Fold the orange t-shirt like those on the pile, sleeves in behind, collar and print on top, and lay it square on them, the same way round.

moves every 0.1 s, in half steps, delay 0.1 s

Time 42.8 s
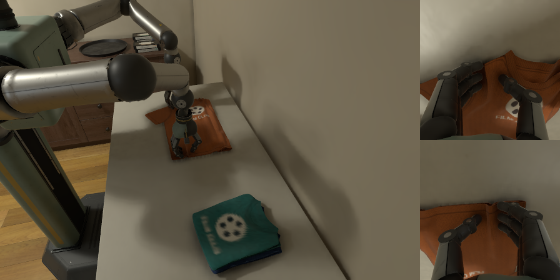C540 R473662428498600499403498477027t500476644i523521646m500521646r477521646e456556365 L456663517499600500597501522028t500524644i523479646m500479646r477479646e404556555

Rt500504500m500496500r500496500 Lt500496500i500504500m500504500r500504500
Rt500504500i500496500m500496500r500496500 Lt500496500i500504500m500504500r500504500
Rt500504501m500496501r500496501 Li500504500m500504500r500504500
Rt500504501i500497501m500496501r500496501 Lt500496500i500504500m500504500r500504500
Rt500504500i500497500m500495500r500496500 Li500504500m500504500r500504500
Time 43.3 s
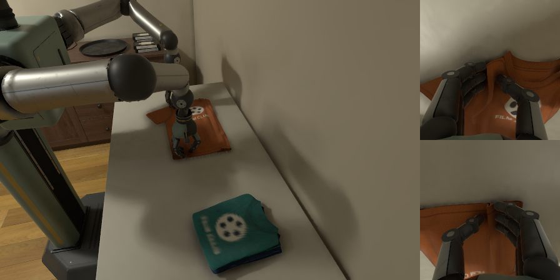C540 R473662428498600500403498477017t500481645i523516646m500516647r477516647e456556365 L456663517499600500597501522018t500520644i523485646m500485646r477484646e404556555

Rt500506500i500496501m500494500r500495500 Lt500496500i500504500m500504500r500504500
Rt500506500i500495500m500494500r500495500 Li500504500m500504500r500504500
Rt500505500i500495500m500494500r500495500 Lt500497500i500504500m500504500r500504500
Rt500506500i500495500m500494500r500495500 Lt500497500i500504500m500504500r500504500
Rt500506500i500495500m500494500r500495500 Lt500497500i500505500m500504500r500504500
